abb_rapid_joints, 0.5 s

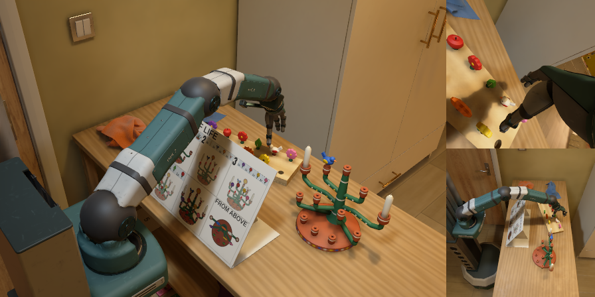R joints -14 60 57 33 -13, 767 189 109, -7 -16 -98, 90 42 -13, 96, tips 16 -11 124, 21 106 124, 4 103 126. Torso joints 638. Base. Camera -211 -673 1015, 52 60 -60, 76 -65 1
MoveAbsJ [-14.4,60.3,56.6,33.1,-13.4], vmax, fine, tool0;
g_MoveTo 96.0;
Set_thumb [15.8,-10.7,123.6];
Set_index [21.3,105.6,124.0];
Set_middle [4.4,103.3,125.6];
Set_torso [638.1];
Set_base [0.0,0.0,0.0];

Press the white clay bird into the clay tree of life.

g_MoveTo 72.4;
Set_thumb [15.6,4.6,124.8];
Set_index [21.2,87.2,126.0];
Set_middle [4.3,91.4,125.4];
